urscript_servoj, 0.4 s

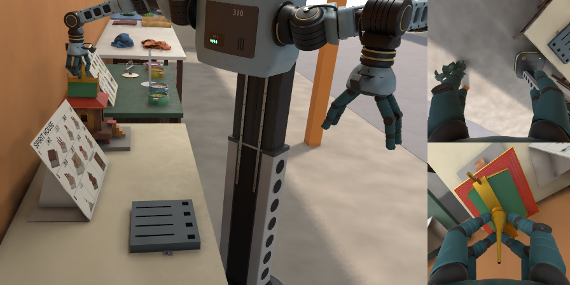R joints 77 107 -106 57 109 -69 -74, 167 -753 1047, 0 1 -100, 94 35 0, 23, tips 19 -19 131, 19 20 131, -19 7 127, -19 -7 127. L joints 56 116 -53 114 -75 89 -87, 303 504 1217, 0 0 -100, 0 -100 0, 112, tips 19 66 131, 19 -66 131, -19 -66 131, -19 66 131. Torso joints 875. Base. Camera 1070 760 1500, -70 -58 -40, -66 75 6
servoj([1.3511, 1.8591, -1.8444, 0.9953, 1.9051, -1.2108, -1.2881]) # right
rq_move(203) # right
set_thumb([0.019, -0.019, 0.131]) # right
set_index([0.019, 0.020, 0.131]) # right
set_middle([-0.019, 0.007, 0.127]) # right
set_ring([-0.019, -0.007, 0.127]) # right
servoj([0.9701, 2.0237, -0.9220, 1.9906, -1.3024, 1.5563, -1.5228]) # left
rq_move(0) # left
set_thumb([0.019, 0.066, 0.131]) # left
set_index([0.019, -0.066, 0.131]) # left
set_middle([-0.019, -0.066, 0.131]) # left
set_ring([-0.019, 0.066, 0.131]) # left
set_torso([0.875])
set_base([0.000, 0.000, 0.0000])

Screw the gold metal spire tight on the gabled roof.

servoj([1.3026, 1.8800, -1.8354, 1.0023, 1.9448, -1.1916, -0.6505]) # right
rq_move(237) # right
set_thumb([0.019, -0.010, 0.128]) # right
set_index([0.019, 0.007, 0.127]) # right
set_middle([-0.019, 0.006, 0.127]) # right
set_base([0.000, 0.000, -0.0001])
